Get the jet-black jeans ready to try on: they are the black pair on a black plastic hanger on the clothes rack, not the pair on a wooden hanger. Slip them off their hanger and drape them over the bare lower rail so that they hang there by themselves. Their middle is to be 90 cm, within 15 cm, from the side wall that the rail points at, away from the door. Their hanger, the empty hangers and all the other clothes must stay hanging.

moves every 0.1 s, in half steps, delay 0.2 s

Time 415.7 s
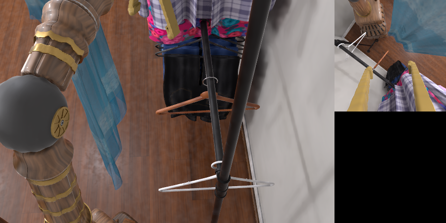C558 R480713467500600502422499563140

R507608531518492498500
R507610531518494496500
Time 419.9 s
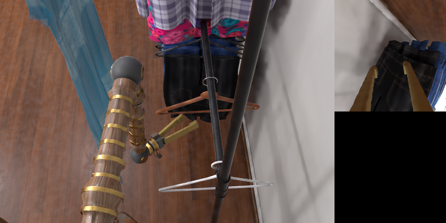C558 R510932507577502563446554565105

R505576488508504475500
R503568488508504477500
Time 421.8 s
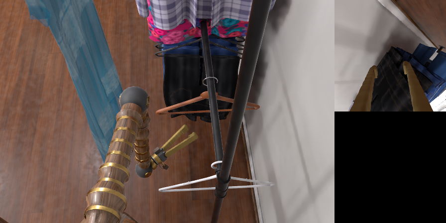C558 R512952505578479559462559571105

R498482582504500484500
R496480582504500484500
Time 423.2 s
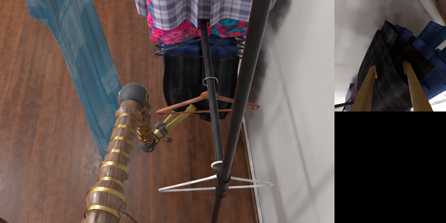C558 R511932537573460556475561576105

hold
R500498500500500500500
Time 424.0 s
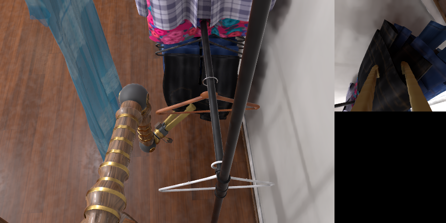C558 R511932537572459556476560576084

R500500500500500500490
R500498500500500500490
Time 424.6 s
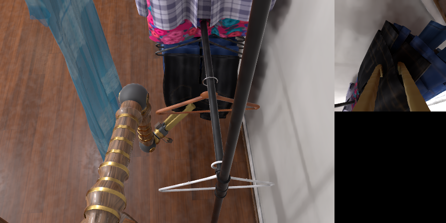C558 R511932537572459556476560576057

R500500500500500500490
R500498500500500500490
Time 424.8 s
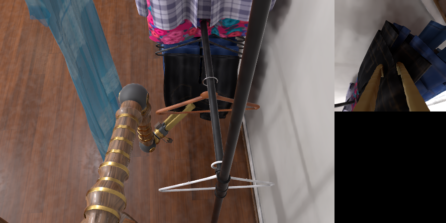C558 R511932537572459556476561576045

R500498500500500500490
R500498500500500500490
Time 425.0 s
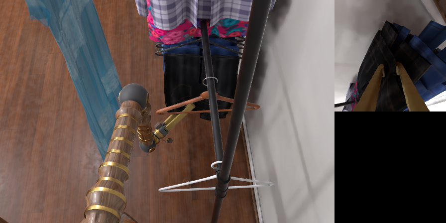C558 R511932537572459556476561576039

R500500500500500500490
R500500500500500500490
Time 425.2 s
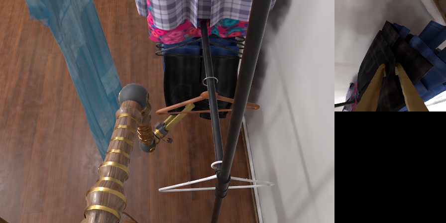C558 R511932537572459556476561576028

R500500500500500500490
R500498500500500500492
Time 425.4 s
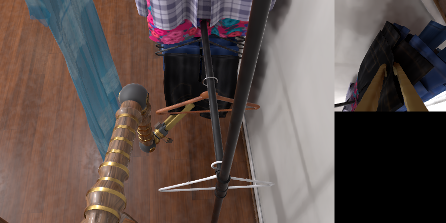C558 R511932537572459556476561576018

R500498500500500500495
hold
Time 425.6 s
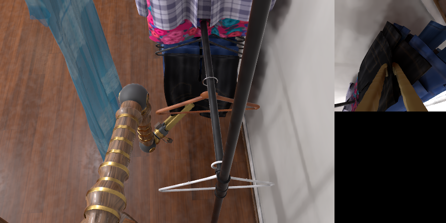C558 R511932537572459556476560576008

R500502500
hold
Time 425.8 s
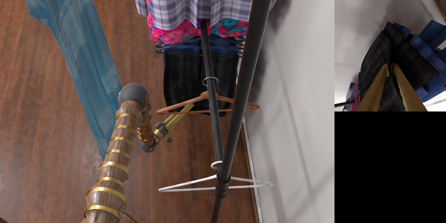C558 R511931537572459556476560576004

hold
hold
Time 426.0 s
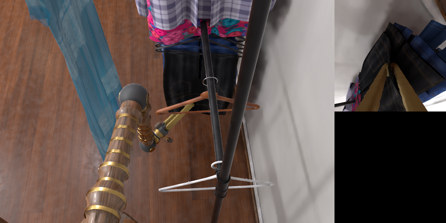C558 R511932537572459556476560576004

hold
hold
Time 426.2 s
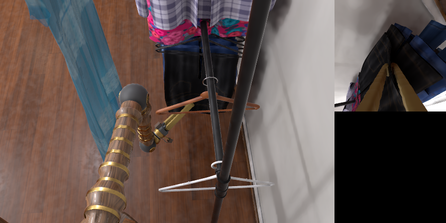C558 R511932537572459556476560576004

hold
hold
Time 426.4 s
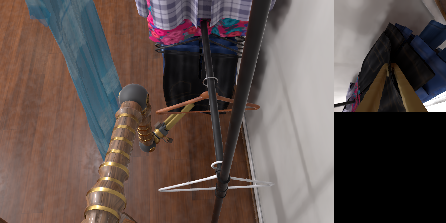C558 R511932537572459556476560576004

hold
hold
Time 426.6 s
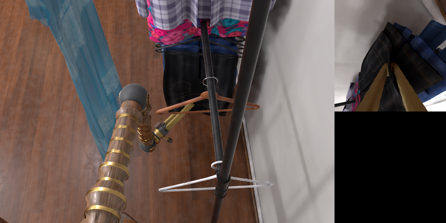C558 R511932537572459556476560576004

hold
hold
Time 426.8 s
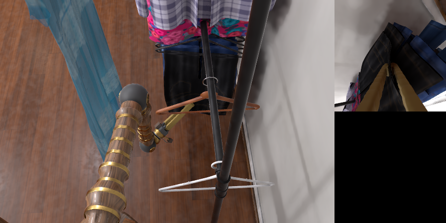C558 R511932537572459556476560576004

hold
hold
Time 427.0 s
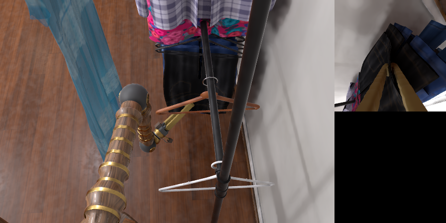C558 R511932537572459556476560576004

hold
hold
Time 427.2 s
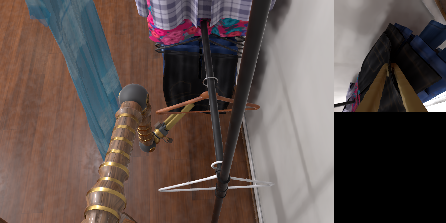C558 R511932537572459556476560576004

hold
hold
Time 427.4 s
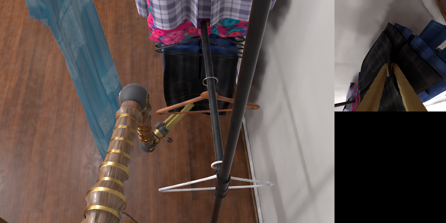C558 R511932537572459556476560576004

hold
hold
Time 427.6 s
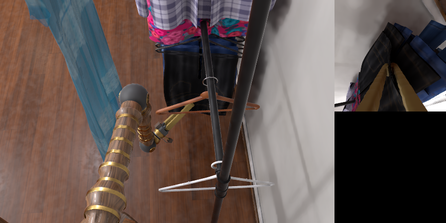C558 R511932537572459556476560576004

hold
hold
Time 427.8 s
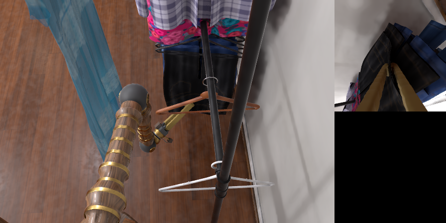C558 R511932537572459556476560576004

hold
hold
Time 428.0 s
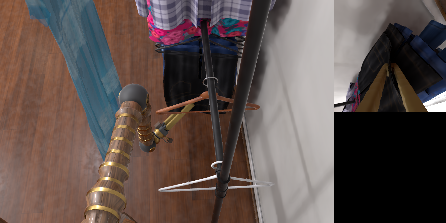C558 R511932537572459556476560576004

hold
hold
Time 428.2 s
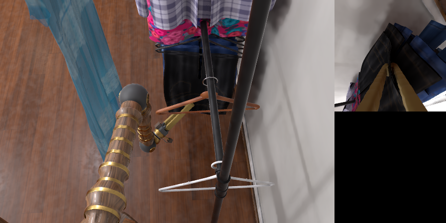C558 R511932537572459556476560576004

hold
hold
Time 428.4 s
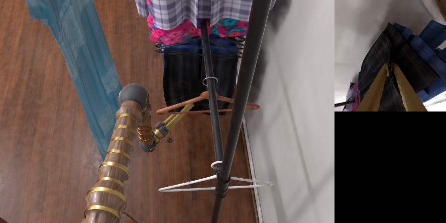C558 R511932537572459556476560576004

hold
hold
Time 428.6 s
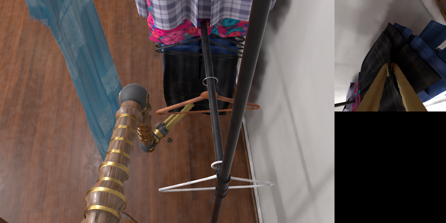C558 R511932537572459556476560576004

hold
hold
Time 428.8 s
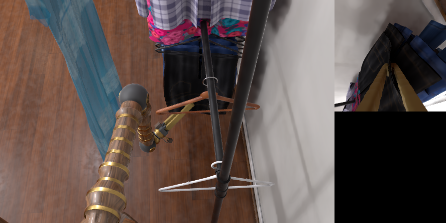C558 R511932537572459556476560576004

hold
hold
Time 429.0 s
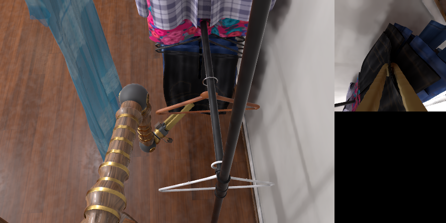C558 R511932537572459556476560576004

hold
hold
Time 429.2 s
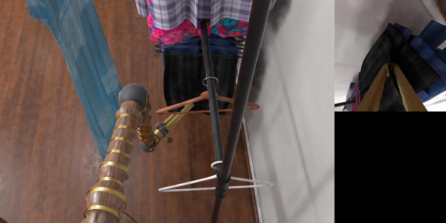C558 R511932537572459556476560576004

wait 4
R501516488491500507500
R504534474483500512500
R506552462474498518490
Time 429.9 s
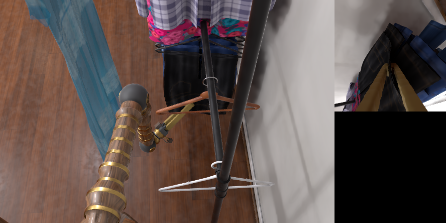C558 R511932537572459556476560576004

R504568454470498523500
R503578448465500527500
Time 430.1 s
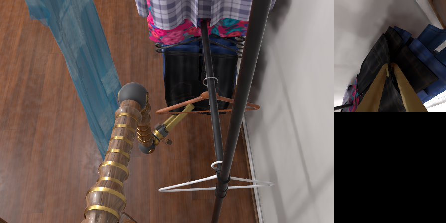C558 R511934535573465558473563573005

R501582446463500527500
R501584446461500526500
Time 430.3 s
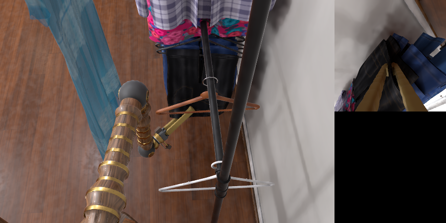C558 R512942529575478562466568565007

R501590446459500526500
R497588447461500526500
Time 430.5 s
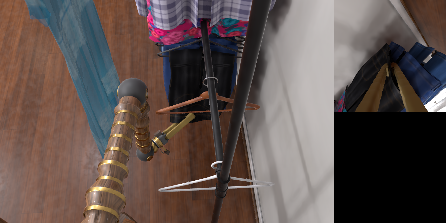C558 R512947525576488564462571559007

R495584449463502527500
R491592447461502526500
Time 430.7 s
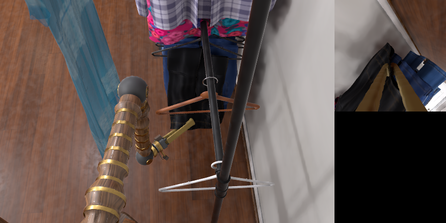C558 R512958518576506565454575547004

R489602445459502528500
R485600446459502526500
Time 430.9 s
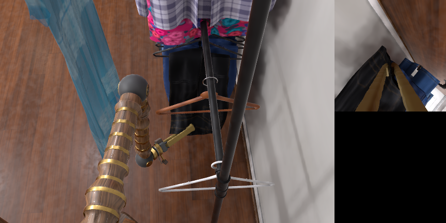C558 R512964514576515564450576541008

R481594446461502526500
R473592441462502524500
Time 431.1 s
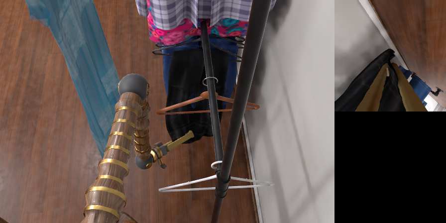C558 R510975509574530560443576531003

R470594437462502522500
R466588433464502521500
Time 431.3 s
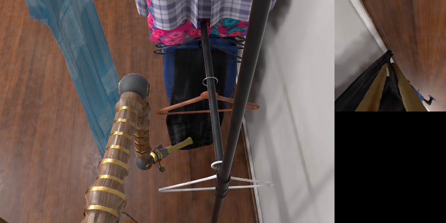C558 R508987501570547554436574520003

R465582426466500521500
R462570418468500519500
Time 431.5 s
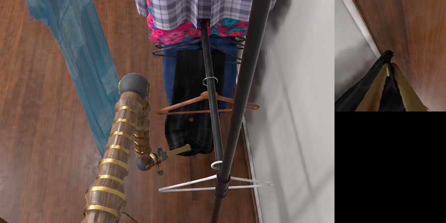C558 R504997494567558547431572510003

R460560410470498517500
R459548402470496517500
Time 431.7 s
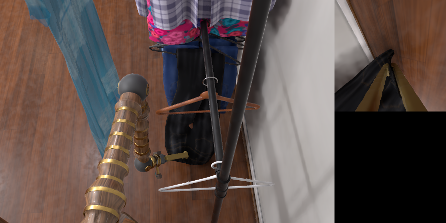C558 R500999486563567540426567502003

R459536398472496515500
R462518394475496514500
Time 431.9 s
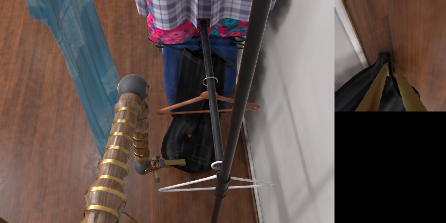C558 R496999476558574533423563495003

R464500392477494512500
R470478393479492512500
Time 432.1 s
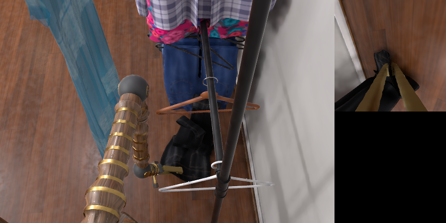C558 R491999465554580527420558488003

R472462395479492510500
R477442405481492508500
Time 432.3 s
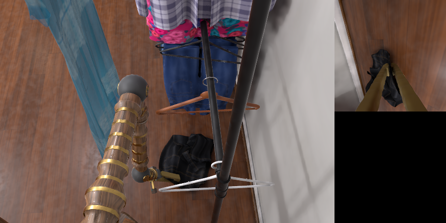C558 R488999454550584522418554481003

R480426416481492506500
R481412426484490504500
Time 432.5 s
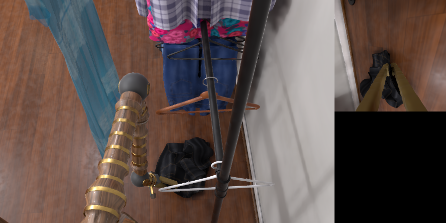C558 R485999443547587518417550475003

R482404438486490503500
R481398448486490501500
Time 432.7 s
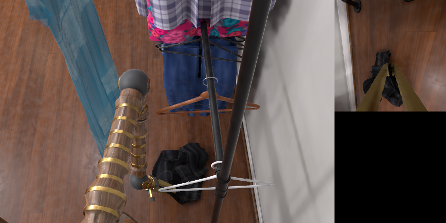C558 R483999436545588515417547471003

R482394456488490501500
R481392462488490503500
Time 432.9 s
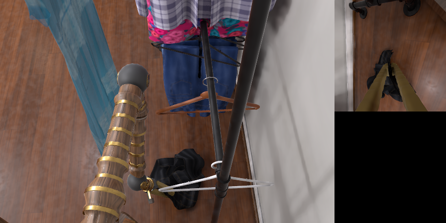C558 R481991428543589512418544464003

R483390468489490507500
R485386472489490509500
